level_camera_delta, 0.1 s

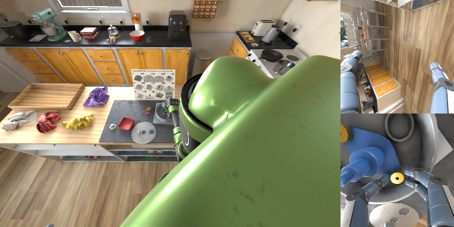R -32 851 560, 0 100 -2, 69 -1 -73, 26, tips 0 -22 145, 12 21 146, -12 21 146. L -545 656 -179, -82 57 9, 57 82 -6, 126, tips 0 75 145, 12 -74 147, -12 -74 147. Base. Head -54 56. Camera 922, 0 83 56, 100 0 0

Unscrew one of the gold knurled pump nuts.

R499499502502528500501t500499500i500501500m500501500 B500500500
